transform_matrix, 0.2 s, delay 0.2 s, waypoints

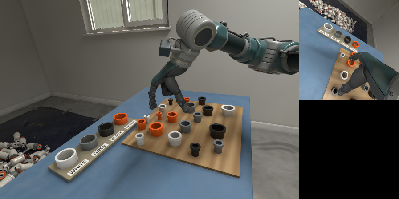R 440 -328 180, -13 9 -99, 87 -46 -15, 96, tips 15 -12 123, 24 105 124, 6 106 125, -10 40 66, -21 39 60. Base. Camera 376 124 406, 23 -89 -40, -97 -22 -9
matrix: 0.468 0.875 -0.125 0.440 0.883 -0.460 0.092 -0.328 0.023 -0.154 -0.988 0.180; gripper: 0.096; thumb: 0.015 -0.012 0.123; index: 0.024 0.105 0.124; middle: 0.006 0.106 0.125; ring: -0.010 0.040 0.066; little: -0.021 0.039 0.060
base: 0.000 0.000 0.000

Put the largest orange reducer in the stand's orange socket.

matrix: 0.647 0.758 -0.089 0.442 0.763 -0.644 0.056 -0.358 -0.015 -0.104 -0.994 0.170; middle: 0.005 0.106 0.125
base: -0.001 0.000 0.000
